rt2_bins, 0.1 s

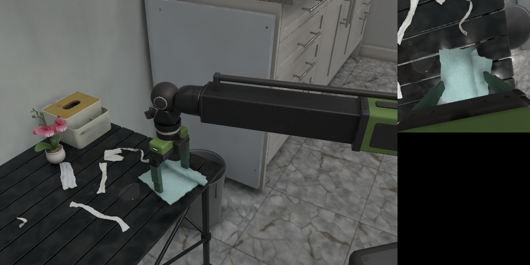R 461 731 523, 0 0 -100, 68 -73 0, 110. Camera -333 810 1208, 81 -16 -56, -21 -98 -2

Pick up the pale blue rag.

0 128 128 127 128 128 128 0
